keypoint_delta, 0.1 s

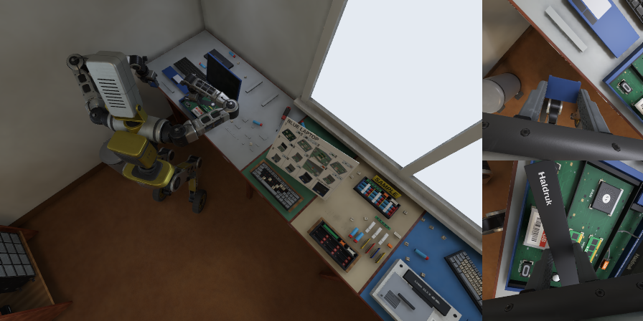R -294 1164 949, 4 99 13, 28 -14 95, 31. L -581 1102 1039, 6 98 20, 96 0 -28, 46. Base. Camera 1268, -2 91 41, 100 2 0

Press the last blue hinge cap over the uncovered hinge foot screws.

R500500500509496529492504471 L500500500491500502510500497 B524499431
